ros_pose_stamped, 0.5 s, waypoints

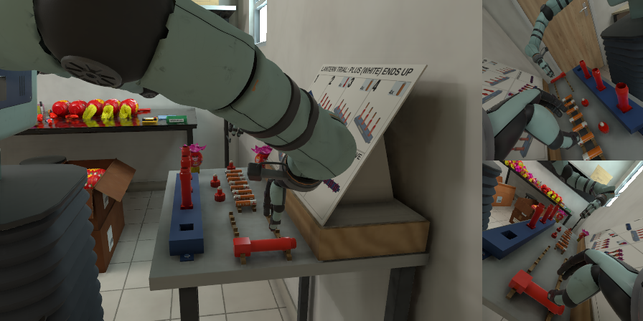R 537 -107 850, -16 13 -98, 10 99 12, 29, tips 12 19 104, 17 60 105, 3 61 105. L 521 271 933, -24 -3 -97, -12 99 0, 39, tips 13 -14 104, 18 -66 105, 3 -66 105. Base. Camera 405 -629 1107, 14 95 -28, 99 -15 0
right_pose: {position: {x: 0.5372, y: -0.1069, z: 0.8498}, orientation: {x: -0.042, y: -0.993, z: -0.064, w: 0.085}}
right_gripper: {position: 0.0292}
right_thumb: {thumb_x: 0.0122, thumb_y: 0.0186, thumb_z: 0.1042}
right_index: {index_x: 0.0172, index_y: 0.0602, index_z: 0.1052}
right_middle: {middle_x: 0.0033, middle_y: 0.0606, middle_z: 0.1050}
left_pose: {position: {x: 0.5210, y: 0.2709, z: 0.9328}, orientation: {x: 0.059, y: -0.991, z: 0.007, w: 0.122}}
left_gripper: {position: 0.0393}
left_thumb: {thumb_x: 0.0130, thumb_y: -0.0138, thumb_z: 0.1040}
left_index: {index_x: 0.0178, index_y: -0.0655, index_z: 0.1051}
left_middle: {middle_x: 0.0034, middle_y: -0.0657, middle_z: 0.1048}
base: {forward: 0.0000, left: 0.0000, turn_left: 0.000}

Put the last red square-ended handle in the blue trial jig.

right_pose: {position: {x: 0.5463, y: -0.1143, z: 0.8335}, orientation: {x: -0.001, y: -0.998, z: 0.000, w: 0.059}}
right_gripper: {position: 0.0290}
right_thumb: {thumb_x: 0.0124, thumb_y: 0.0191, thumb_z: 0.1042}
left_pose: {position: {x: 0.5209, y: 0.2707, z: 0.9329}, orientation: {x: 0.059, y: -0.991, z: 0.007, w: 0.122}}
left_gripper: {position: 0.0398}
left_thumb: {thumb_x: 0.0123, thumb_y: -0.0130, thumb_z: 0.1039}
left_index: {index_x: 0.0177, index_y: -0.0660, index_z: 0.1051}
left_middle: {middle_x: 0.0034, middle_y: -0.0659, middle_z: 0.1048}
base: {forward: 0.0000, left: -0.0001, turn_left: 0.000}
